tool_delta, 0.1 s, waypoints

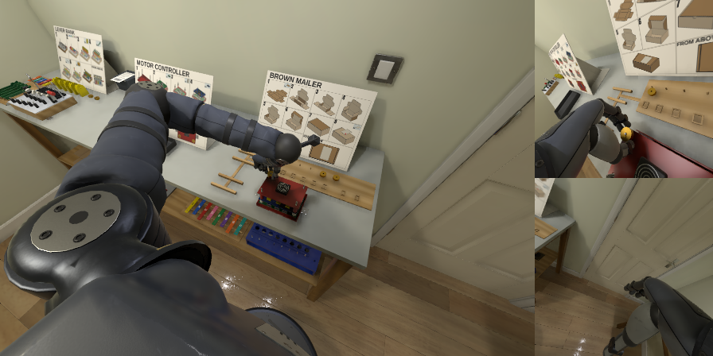R 545 288 -116, 0 100 0, 62 0 78, 96, tips 15 -12 123, 21 106 124, 4 106 125, -13 107 122, -28 104 102. L 13 527 457, 2 100 -3, 46 -3 -89, 21, tips 15 -28 124, 24 -65 126, 7 -65 125, -10 -41 66, -21 -39 59. Base. Head 38 50. Camera 619, 0 77 64, 100 0 0

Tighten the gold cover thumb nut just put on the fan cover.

R500500500 L500500500500499525482t502477493i498510497m499509496r500500497l500500498 B500500501 E499500
